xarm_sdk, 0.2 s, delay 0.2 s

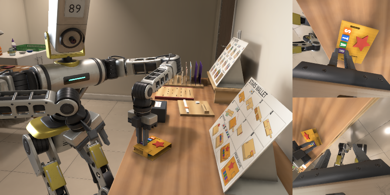R 412 -115 96, -4 42 -91, 7 -90 -42, 70. L 391 105 36, 0 0 -100, 100 8 0, 19. Base. Camera 990 -481 505, -67 67 -32, 71 71 1
right.set_servo_cartesian([412.2, -114.6, 96.2, -155.1, 0.0, 4.7])
right.set_gripper_position(544)
left.set_servo_cartesian([391.4, 104.9, 36.5, 179.8, -0.2, 94.7])
left.set_gripper_position(146)
base.move(0.0, 0.0, 0.0)

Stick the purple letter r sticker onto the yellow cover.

left.set_servo_cartesian([391.3, 106.5, 38.2, 179.8, -0.1, 94.7])
left.set_gripper_position(262)
